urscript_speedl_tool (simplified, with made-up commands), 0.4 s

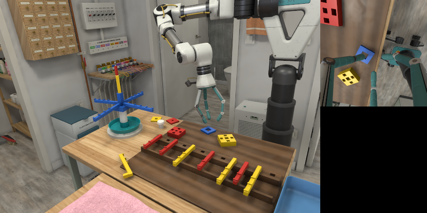R 194 435 885, 11 98 -17, 85 0 53, 50, tips 0 -31 199, 27 15 200, -27 16 199. Base. Camera 1339, -3 38 93, 100 7 0

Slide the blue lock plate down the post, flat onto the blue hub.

speedl(in_tool([-0.001, 0.001, 0.002, 0.00, 0.00, 0.00]), a=5)
rq_move(187)
set_thumb([0.000, -0.034, 0.000])
set_index([-0.023, -0.012, -0.001])
set_middle([0.023, -0.014, 0.001])
set_base([0.000, 0.000, 0.000])
